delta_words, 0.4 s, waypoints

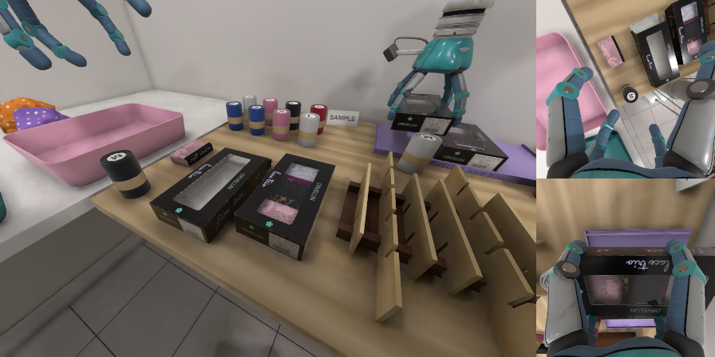R 332 126 402, 5 100 -2, 96 -4 29, 126, tips 0 -71 123, 72 0 122, 0 72 122, -72 0 122. L -231 13 282, 26 97 1, 96 -26 -7, 106, tips 0 98 105, 63 0 123, 0 -22 123, -63 0 123. Base. Camera 214, 0 62 79, 100 0 0

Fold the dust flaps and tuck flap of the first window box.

R left 17 down 36 away 10 tipaway 1 tipleft 1 close 11t500520505i479497505m499476505r523493505 L right 0 open 1t500500500i500500500m500500500r500500500 B500500500
